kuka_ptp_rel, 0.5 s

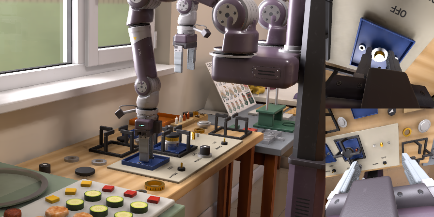R joints -3 12 31 111 0 25 3, 377 -171 273, 0 0 -100, 0 -100 0, 94. L joints -3 59 31 102 1 -11 -167, 335 175 33, -1 0 -100, -20 98 1, 34. Torso joints 877. Base. Camera -432 1540 514, 45 -87 -21, -88 -47 3

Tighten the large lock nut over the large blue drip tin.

R: PTP_REL {A1 0.06, A2 -0.04, A3 0.01, A4 0.04, A5 0.03, A6 -0.01, A7 -0.09}
L: PTP_REL {A1 -0.03, A2 -0.06, A3 -0.01, A4 0.06, A5 -0.02, A6 0.00, A7 0.17}
L: GRIP(46.1)
